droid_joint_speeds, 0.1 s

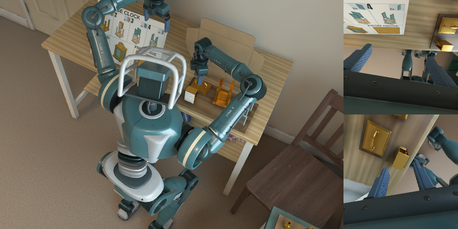R joints 125 11 -104 95 -56 82 -61, 390 18 192, 0 0 -100, -67 -75 0, 49. L joints -20 140 40 85 136 -101 27, 415 298 347, 0 0 -100, 0 -100 0, 110. Torso joints 261. Base. Camera -536 -485 1401, 46 32 -83, 62 -79 4

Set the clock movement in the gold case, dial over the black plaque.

[-0.04, -0.20, -0.25, 0.10, -0.01, -0.38, 1.25, 0.57, 0.00, 0.00, 0.00, -0.01, 0.00, 0.00, 0.00, 0.00, -0.001, 0.000, 0.000, 0.00]
